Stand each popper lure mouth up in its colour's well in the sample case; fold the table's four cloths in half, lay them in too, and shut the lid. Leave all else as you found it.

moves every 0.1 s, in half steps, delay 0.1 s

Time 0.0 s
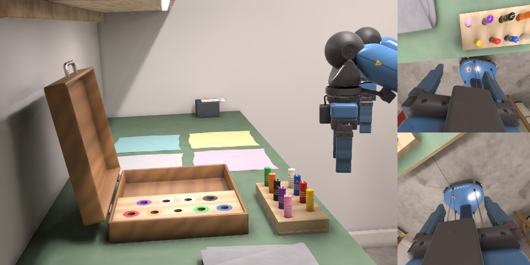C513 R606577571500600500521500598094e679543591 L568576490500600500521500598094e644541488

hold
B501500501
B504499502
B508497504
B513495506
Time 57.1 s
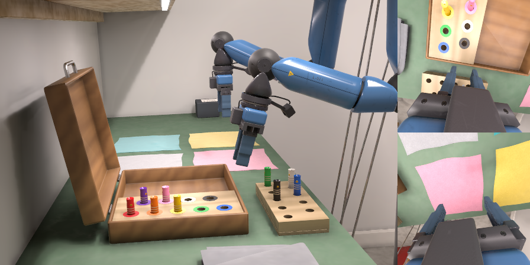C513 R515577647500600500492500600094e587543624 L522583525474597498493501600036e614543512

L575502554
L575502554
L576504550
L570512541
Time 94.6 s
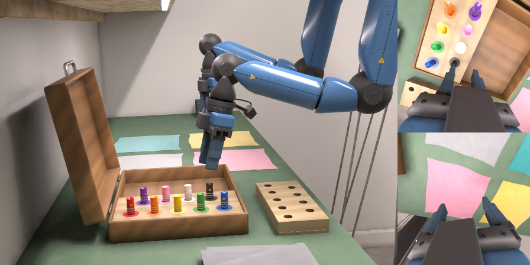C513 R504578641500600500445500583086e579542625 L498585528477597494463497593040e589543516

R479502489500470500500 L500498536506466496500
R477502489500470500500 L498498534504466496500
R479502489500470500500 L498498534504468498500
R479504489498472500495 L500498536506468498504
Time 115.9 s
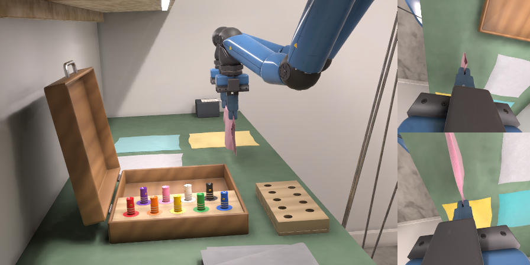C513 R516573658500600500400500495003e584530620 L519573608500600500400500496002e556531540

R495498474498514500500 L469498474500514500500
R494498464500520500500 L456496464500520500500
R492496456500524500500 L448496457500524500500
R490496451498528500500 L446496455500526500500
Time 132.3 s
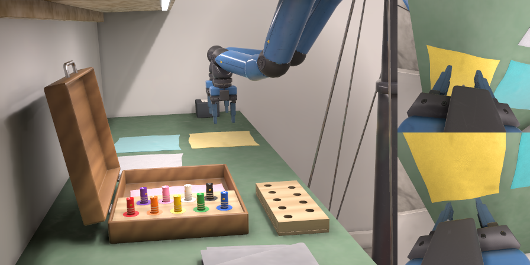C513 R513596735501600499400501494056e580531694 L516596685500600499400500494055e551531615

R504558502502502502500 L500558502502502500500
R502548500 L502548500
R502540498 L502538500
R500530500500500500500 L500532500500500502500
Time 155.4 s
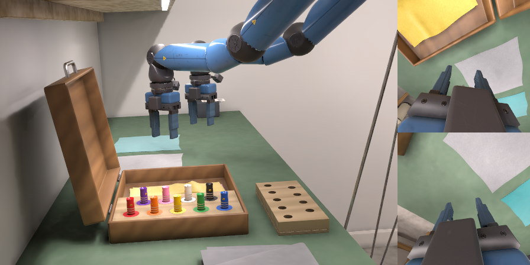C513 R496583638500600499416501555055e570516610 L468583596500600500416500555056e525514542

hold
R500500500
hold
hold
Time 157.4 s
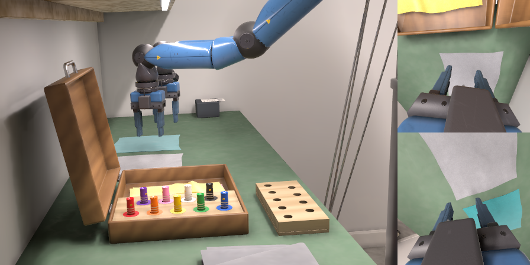C513 R462583653500600500401500513055e541516659 L455582603500600500401500513056e530514578

B521445547
B519450543
B516457538
B513463532
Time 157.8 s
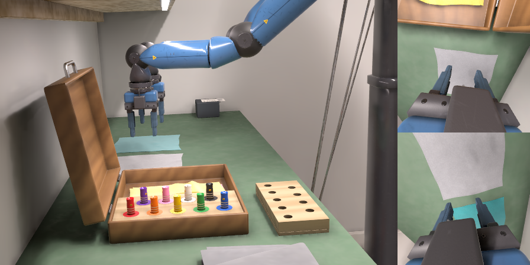C513 R451583654500600500400500500055e528516671 L451583604500600500400500500056e529514589

B510470525
B508478519
B505487512
B502494505
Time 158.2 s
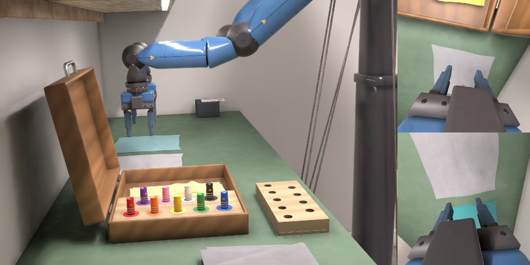C513 R446583654500600500400500494055e522516676 L449583604500600500400500494056e528514594

hold
hold
hold
hold
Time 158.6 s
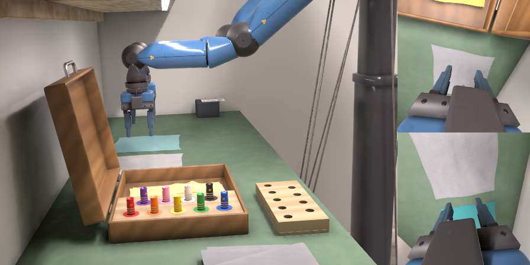C513 R446582653500600500400500494055e522516676 L449582603500600500400500494056e528514594

hold
hold
R500508500e500508500 L500508500e500508500
R502522498e500524500 L502524498e500524500
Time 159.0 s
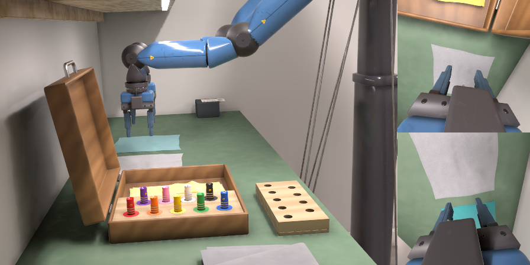C513 R446583654500600500400500494055e522516676 L449583604500600500400500494056e527514594

R502538498e500536500 L502538498e500536500
R500550500e498538500 L500548500e498538500
R498548500e498538500 L498548500e498538500
R498542502e500540500 L498542502e500540500
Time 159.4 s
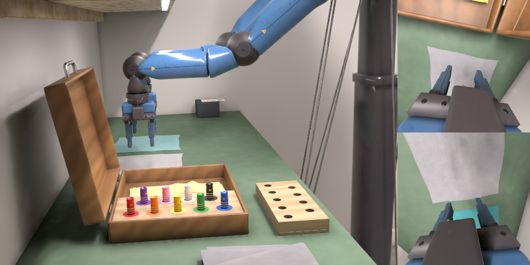C513 R446593654500600500400500494055e522524676 L449593604500600500400500494056e527522594

R500538500e500542500 L500538500e500542500
R502538500e500542500 L502538500e500542500
R502538500e500542500 L502538500e500542500
R502532500e502542500 L500532500e502542500
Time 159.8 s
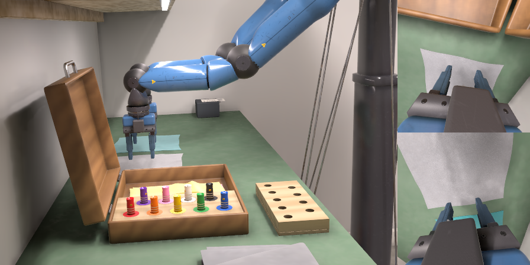C513 R446602654500600500400500494055e522533676 L449602604500600500400500494056e527532594

R500518500e502534500 L500518500e502534500
hold
hold
hold
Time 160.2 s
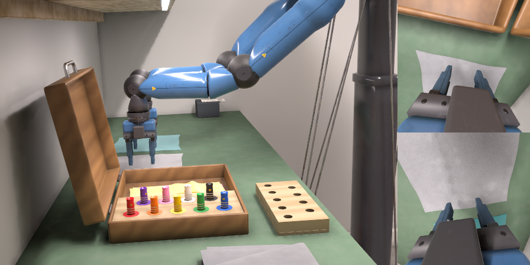C513 R446605654500600500400500494055e522538676 L449604604500600500400500494056e528536594

hold
hold
R500504500 L500506500
R502510502 L500512502
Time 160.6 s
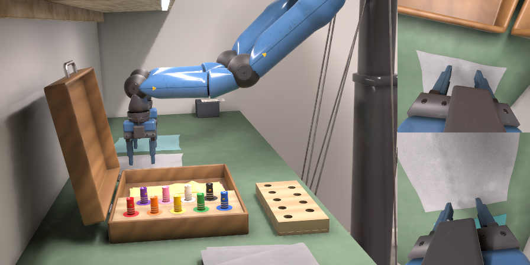C513 R446605654500600500400500494055e522538676 L449605604500600500400500494056e527536594

R504520504 L502518504
R504528506 L504526506
R504528504 L504528506500502500500
R502524504500502502500 L502524506
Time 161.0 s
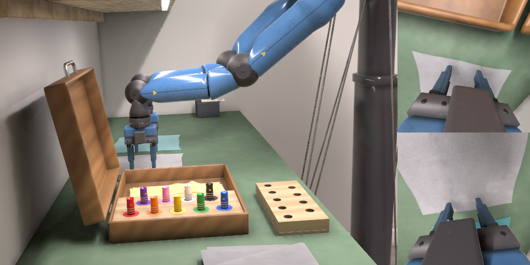C513 R446610655500600500400500494055e522538676 L449610605500600500400500494056e527535595

R502518502 L500520502
R502514500 L502516500
R500508500 L500508500
R500504500 L500504500
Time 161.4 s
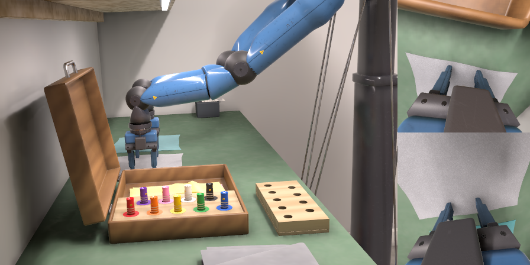C513 R447613655500600500400500495056e522538676 L449613605500600500400500494055e526533595

R500504500
hold
hold
R500504500500500500494 L500504500500500500494
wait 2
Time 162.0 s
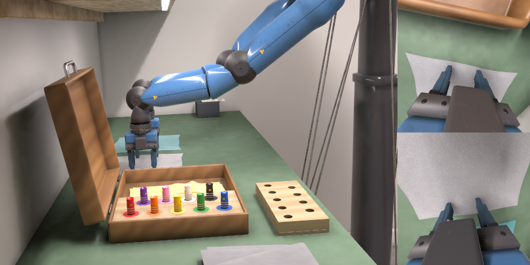C513 R447613655500600500400500495055e522537676 L449613605500600500400500494056e525533595

hold
hold
hold
R498504500500500500494 L500504500500500500494
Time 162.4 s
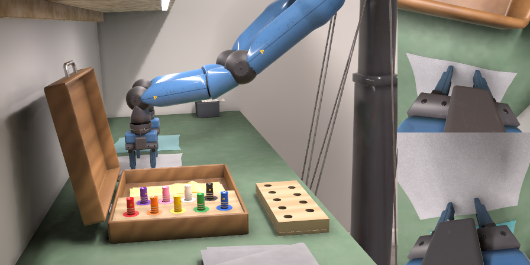C513 R447613655500600500400500495050e522537676 L449613605500600500400500494050e525533595

hold
L500504500500500500497
hold
hold
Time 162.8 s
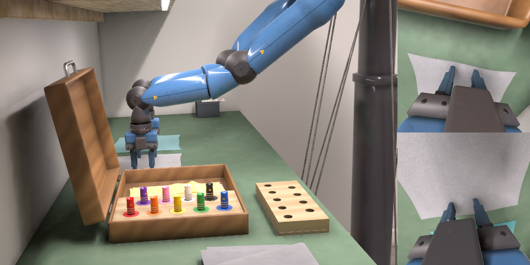C513 R447613655500600500400500495044e521537676 L449613605500600500400500494041e526534595

hold
hold
hold
L500504500500500500503
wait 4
L500504500500500500497
hold
hold
L500504500500500500509
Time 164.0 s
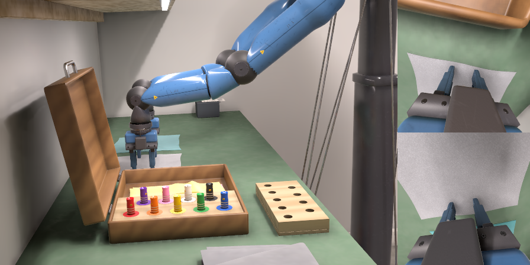C513 R447613655500600500400500495044e521537676 L449613605500600500400500494044e526534595

L500504500
hold
hold
hold
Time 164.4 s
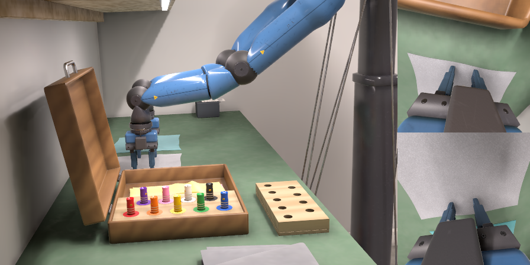C513 R447613655500600500400500495044e521537676 L449613605499600500400499494043e526534595

hold
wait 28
R500504500500500500493 L500504500500500498494
hold
hold
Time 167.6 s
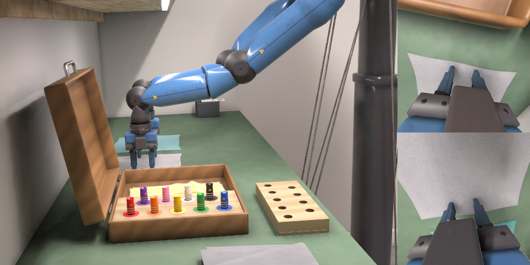C513 R447613655500600500400500495043e521537676 L449613605500600500400500494043e525533595

hold
hold
L502504500
R500504500500500500494 L502504500500500500494
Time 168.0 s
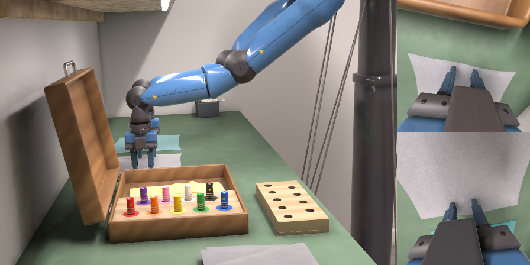C513 R447613655500600500400500495037e522537676 L449613605500600500400500494037e525533595

hold
L500504500500500500497
hold
R500504500500498500493 L500504500502500500496
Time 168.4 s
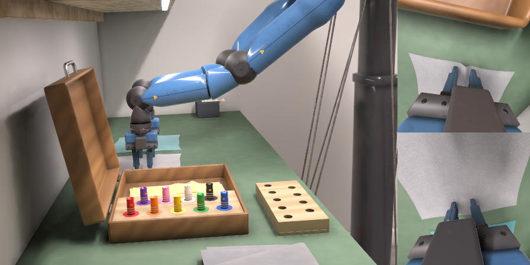C513 R447613655500600500400500495032e522537676 L449613605500600499400500494029e526533595

hold
L500504500500500500497
hold
R500504500498500500494 L500504500500500500496
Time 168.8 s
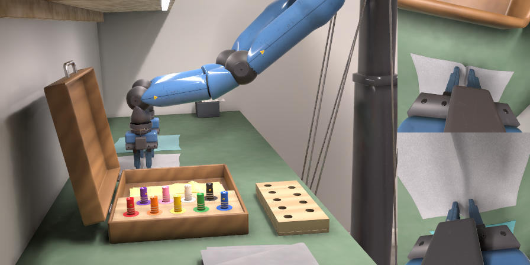C513 R447613655500600501400500494025e522537676 L449613605500600500400500494023e526534595

hold
R500504500500500500500
hold
R500504500500500500493 L500504500500500500493
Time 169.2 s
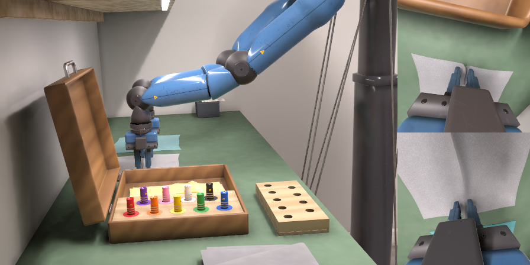C513 R447613655500600500400500494019e522537676 L449613605500600500400500494019e526534595

hold
hold
hold
R500504500500500500496 L500504500500500500496
hold
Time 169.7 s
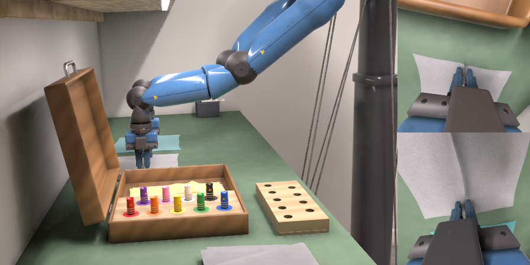C513 R447613655500600500400500494008e522537676 L449613605500600500400500494007e526534595

R500504502500500500497 L500504498500500500497
hold
R500504502
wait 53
R500500502 L500500498
R500494502 L500494498
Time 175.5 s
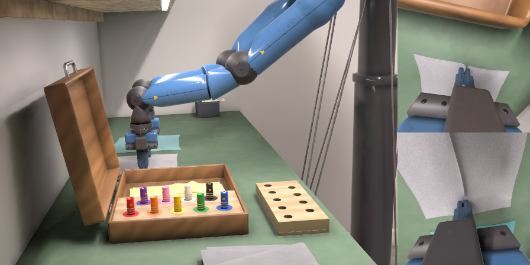C513 R447613655500600500400500494003e522538676 L449613605499600500400499494003e526534595

R500484502 L500484500
R500472500 L502474500
R502466500 L502466500
R502464500 L502462498
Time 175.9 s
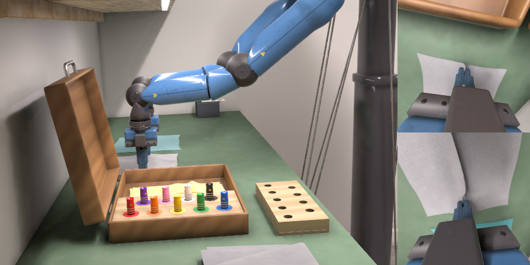C513 R446609655500600500400500494003e523539676 L449609605500600500400500494003e528536595

R500464500 L500464498
R500464500 L500466500
R500466502 L500464500
R500466502 L502464500
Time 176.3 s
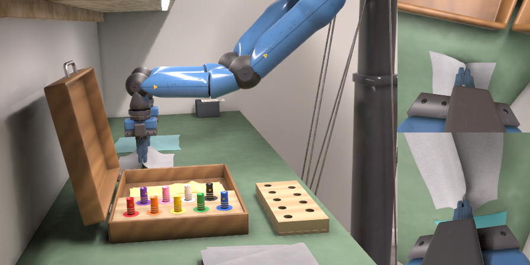C513 R447601655500600500400500494003e524540677 L449601605499600500400499494003e529537595

R500466500 L502466500
R500470500 L500472500
R500478500 L500480498
R500486500 L500486498
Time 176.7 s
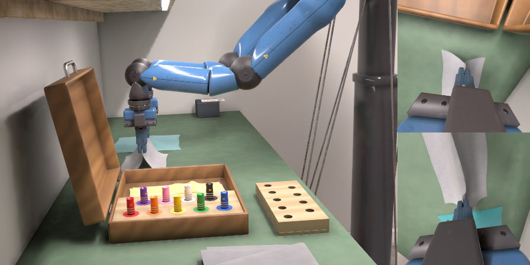C513 R447594655500600500400500494003e524539677 L449595605500600500400500494003e529537595

L500494500
hold
hold
hold
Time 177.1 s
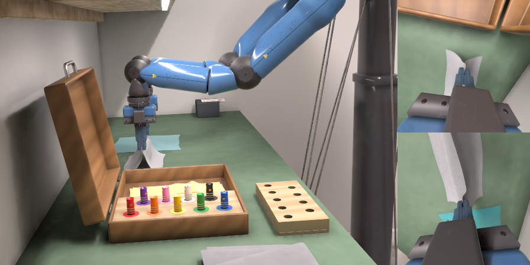C513 R446593655500600500400500494003e523539676 L449593605500600500400500494003e529537595

R502498500
R502490500e500492500 L500490500e498488500
R500476500e500476500 L500476500e498474500
R500460500e500462500 L502460500e498462500
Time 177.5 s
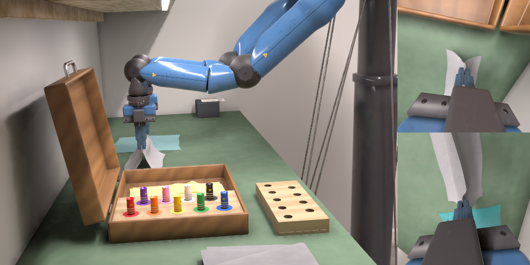C513 R446591655500600500400500494003e523537676 L449591605500600500400500494003e529534595

R502450502e500458500 L502450500e500458500
R502448502e500458500 L502448500e498456500
R500454500e500458500 L502454500e498458500
R500456500e500458500 L500456498e498458500
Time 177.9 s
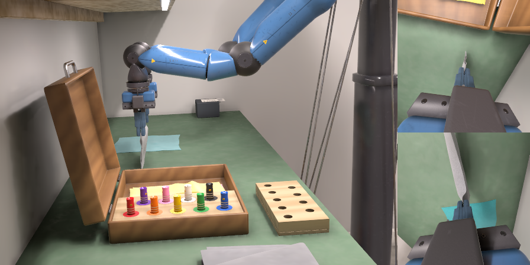C513 R447580655500600500400500494003e523527677 L449580605500600500400500494003e529525595

R500458500e500458500 L500458498e498458500
R500462500e500458500 L500460500e498458500
R500470500e500460500 L500470500e500458500
R502484500e500474500 L500484500e498472500
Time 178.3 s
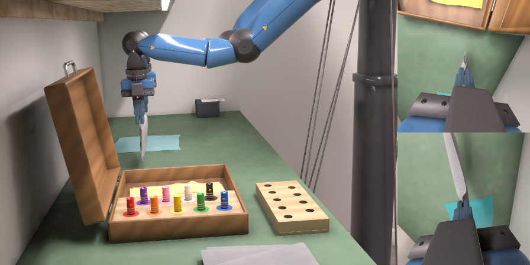C513 R446572655500600500400500494003e523518677 L449572605500600500400500494003e529516595

hold
hold
L500500500
hold
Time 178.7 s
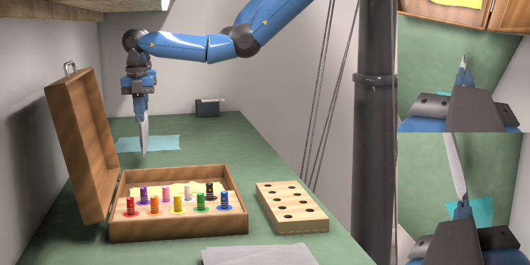C513 R447572655500600500400500494003e524517677 L449572605500600500400500494003e529515595

hold
hold
B499502499
B498507495
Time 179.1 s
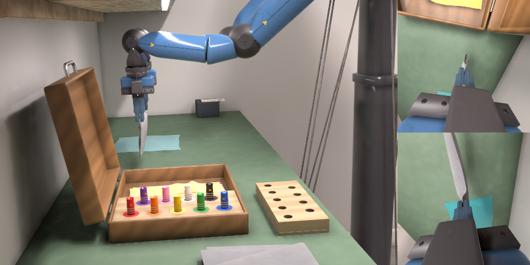C513 R447571655500600500400500494003e524517676 L449572605500600500400500494003e529515595

B496513489
L502498496 B494518484
B492524479
B490530474
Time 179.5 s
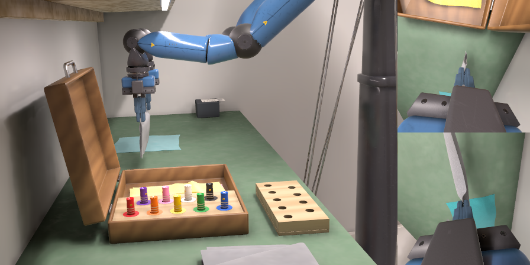C513 R450572655500600500400500499003e529517673 L451572606500600500400500499003e530515591

B489535470
B488539467
B487543463
B486546460
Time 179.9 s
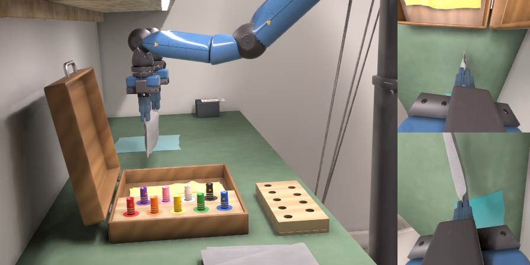C513 R459571655500600500400500509003e539517664 L455571605500600500400500509003e532515583

B485549457
B485552455
B484554454
B484555453
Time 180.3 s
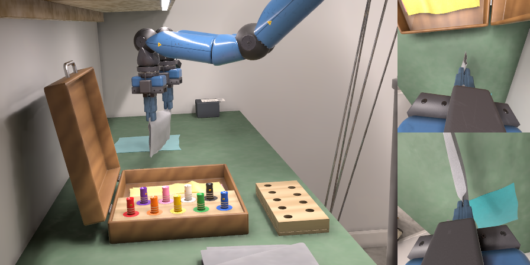C513 R471571653500600500403500523003e550517652 L459571605500600500403500523003e532515572

B484555452
B484554453
B484553454
B485551455
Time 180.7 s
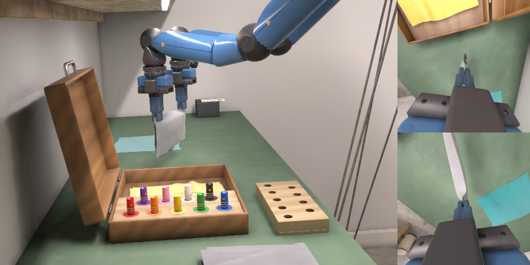C513 R482571649500600500407500536003e561517637 L464571603500600500407500536003e532515560

B485549457
B486546460
B487543464
B488539467
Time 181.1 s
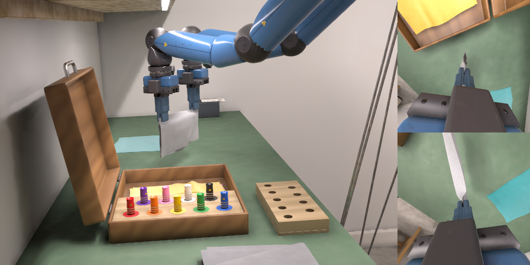C513 R492571645500600500412500548003e568517623 L467571601500600500412499548003e530515551

B489533471
B491528475
B493523479
B494518484
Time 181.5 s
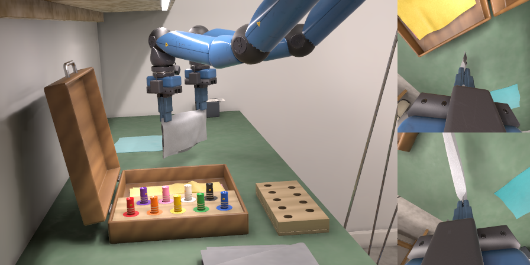C513 R497571641500600500416500555003e572517613 L470571600500600500416499555003e528515545

B496512490
B498506495
hold
hold
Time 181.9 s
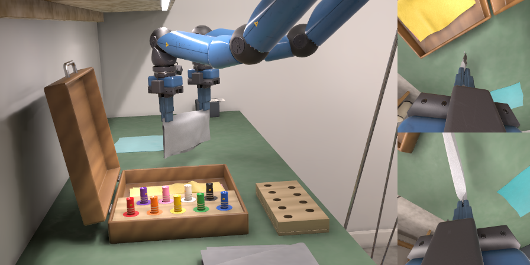C513 R498571640500600500417500556003e573517611 L470571599500600500417500556003e527515543

R502500502
R502500492500504500500 L498498496500504500500
R503500480498508500500 L493498488500510500500
R506498462498516502500 L485498475500516500500
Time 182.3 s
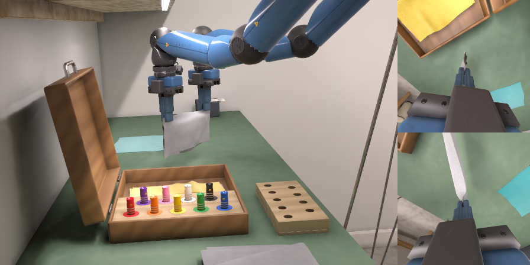C513 R499572639500600499419500559003e573518610 L470571599500600500419500559003e527515543

R509498448498522502500 L479498469500520500500
R511500438498524502500 L476500467500524500500
R511500434498526502500 L476500467500526500500
R509500432498528502500 L478500467500528500500
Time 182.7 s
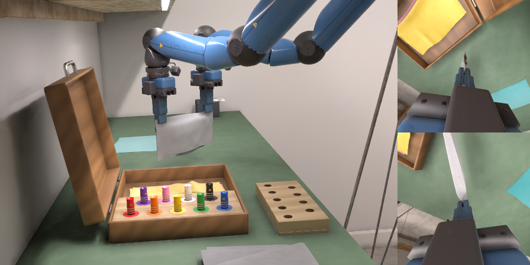C513 R501571626498600498431500572003e578524604 L464571592500600500431500572003e525516539

R507500432496528502500 L478498467498528500500
R507500430496526502500 L478498467498526500500
R505500430498526504500 L477500469500526500500
R505500430498528504500 L479500469500528500500
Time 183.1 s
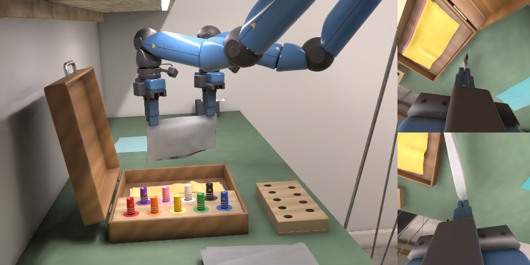C513 R502571611495600497447500585003e582528597 L459571585500600500447500585003e522516536

R503498430498528502500 L481500469500528500500
R503498428498526502500 L483498469500526500500
R501500428498526504500 L483498471500526500500
R501500428498526504500 L483500471500528500500
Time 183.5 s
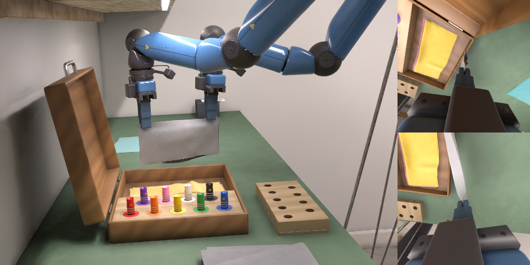C513 R502571595492600497466500594003e585530591 L455571578500600500466500594003e521517533

R499498428498526504500 L485500471500528502500
R499500428498526504500 L487500473500526502500
R497502432500526502500 L487502475500524500500
R497510446500520502500 L491508480500520500500
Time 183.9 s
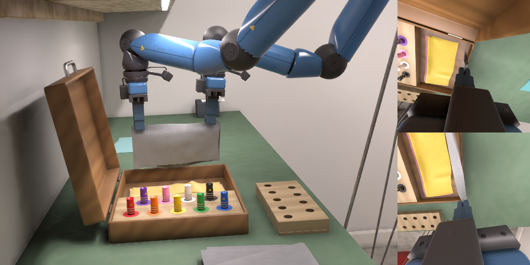C513 R501572579489599499486500599003e586531584 L452572572500600500486500599003e520517530

R498518460498514502500 L495516484500514500500
R501528478498508500500 L496526490498508500500
R501530488 L498530494
R500528492 L500528492
